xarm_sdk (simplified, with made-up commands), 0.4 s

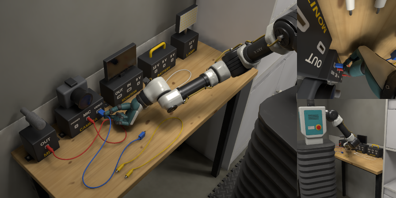R 469 -527 49, 94 -33 4, 11 20 -97, 0, tips 12 40 124, 17 55 127, 7 45 63, -10 43 56, -22 42 51. Base. Camera 796 346 1018, -36 -62 -69, -87 50 1
arm.set_servo_cartesian([468.7, -526.9, 49.1, -87.5, 12.8, -108.5])
arm.set_gripper_position(0)
arm.move_thumb(12.3, 39.8, 124.2)
arm.move_index(16.8, 55.1, 126.6)
arm.move_middle(6.7, 45.2, 62.5)
arm.move_ring(-10.0, 42.8, 56.4)
arm.move_little(-21.9, 42.0, 51.0)
base.move(0.0, 0.0, 0.0)

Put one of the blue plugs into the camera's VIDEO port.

arm.set_servo_cartesian([472.6, -536.8, 53.2, -87.1, 12.2, -108.4])
arm.move_thumb(17.2, 60.3, 115.7)
arm.move_index(20.1, 30.4, 116.4)
arm.move_middle(6.7, 45.2, 62.3)
arm.move_ring(-9.9, 42.6, 56.6)
arm.move_little(-21.5, 41.8, 51.4)
